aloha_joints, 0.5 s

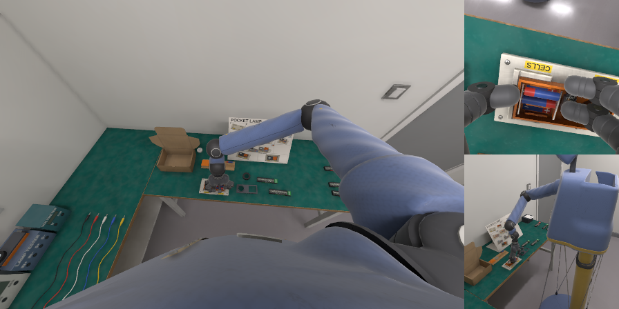R joints 68 18 -109 109 -70 -28 90, 503 35 35, 0 2 -100, 2 100 2, 44, tips 0 -34 159, 15 32 160, -15 33 160. Torso joints 889. Base. Head -5 55. Camera 129 -10 934, 57 -5 -82, -9 -100 0
[1.189, 0.317, -1.906, 1.900, -1.225, -0.491, 1.576, 0.29, 0.000, -0.034, 0.159, 0.015, 0.032, 0.160, -0.015, 0.033, 0.160, 0.889, 0.000, 0.000, 0.000, -0.087, 0.960]

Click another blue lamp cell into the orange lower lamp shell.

[1.181, 0.315, -1.910, 1.891, -1.216, -0.501, 1.563, 0.29, 0.000, -0.034, 0.159, 0.015, 0.033, 0.160, -0.015, 0.033, 0.160, 0.889, 0.000, 0.000, 0.000, -0.087, 0.960]
